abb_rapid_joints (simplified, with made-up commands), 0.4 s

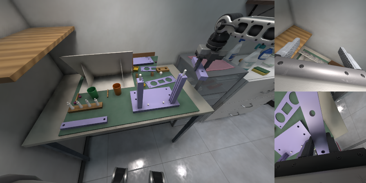R joints 103 37 -106 58 -79 84 25, 590 -304 229, 8 -1 -100, -8 -100 0, 33. L joints 151 5 -112 37 -97 94 -131, 533 209 741, 73 50 -45, 57 -82 0, 110. Torso joints 415. Base. Head 5 46. Camera 120 6 509, 69 6 -72, 8 -100 0
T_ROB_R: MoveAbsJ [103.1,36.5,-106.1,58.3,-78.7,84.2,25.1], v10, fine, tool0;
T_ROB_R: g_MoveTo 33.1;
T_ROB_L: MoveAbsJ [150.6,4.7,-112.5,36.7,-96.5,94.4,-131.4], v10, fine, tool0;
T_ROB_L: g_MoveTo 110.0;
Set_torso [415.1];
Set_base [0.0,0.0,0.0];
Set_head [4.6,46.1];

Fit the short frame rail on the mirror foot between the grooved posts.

T_ROB_R: MoveAbsJ [114.5,39.8,-106.3,76.6,-81.1,89.7,63.5], v300, fine, tool0;
T_ROB_R: g_MoveTo 23.6;
T_ROB_L: MoveAbsJ [150.6,4.7,-112.4,36.8,-96.5,94.4,-131.3], v10, fine, tool0;
Set_base [0.2,0.0,0.0];
